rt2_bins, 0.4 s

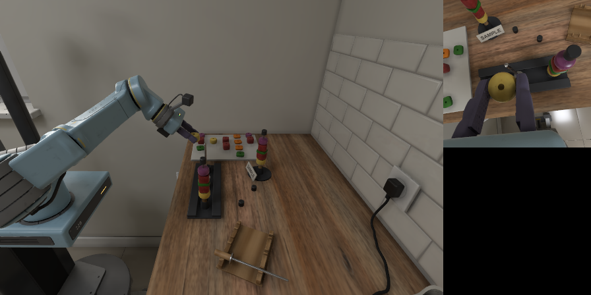R 585 9 205, 74 1 -67, 1 -100 0, 33. Camera 669 -560 503, 0 87 -50, 100 0 1

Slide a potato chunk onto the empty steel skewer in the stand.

0 151 127 124 128 128 128 165
